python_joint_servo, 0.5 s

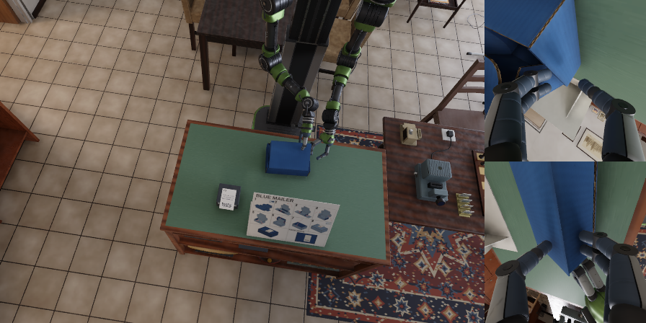R joints -44 -1 95 -46 -53 -122, 490 49 154, 33 2 -94, -94 -3 -33, 40, tips 0 -28 146, 12 28 146, -12 29 147. L joints -9 -16 90 -33 -35 -43, 507 137 83, 72 -46 -52, 23 86 -46, 39, tips 0 28 145, 12 -28 146, -12 -28 146. Torso joints 789. Base. Camera 1424 -252 1797, -43 -1 -90, -13 99 5
right.servo_j([-0.769, -0.015, 1.651, -0.806, -0.918, -2.134])
right.gripper.move(0.040)
right.move_thumb(0.000, -0.028, 0.146)
right.move_index(0.012, 0.028, 0.146)
right.move_middle(-0.012, 0.029, 0.147)
left.servo_j([-0.165, -0.271, 1.566, -0.569, -0.612, -0.752])
left.gripper.move(0.039)
left.move_thumb(0.000, 0.028, 0.145)
left.move_index(0.012, -0.028, 0.146)
left.move_middle(-0.012, -0.028, 0.146)
torso.move(0.789)
base.move(0.000, 0.000, 0.000)

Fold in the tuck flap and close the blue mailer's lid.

right.servo_j([-0.709, 0.066, 1.583, -0.638, -0.973, -2.278])
right.gripper.move(0.038)
right.move_index(0.012, 0.027, 0.146)
right.move_middle(-0.012, 0.026, 0.147)
left.servo_j([-0.179, -0.264, 1.544, -0.611, -0.625, -0.721])
left.gripper.move(0.035)
left.move_index(0.012, -0.020, 0.146)
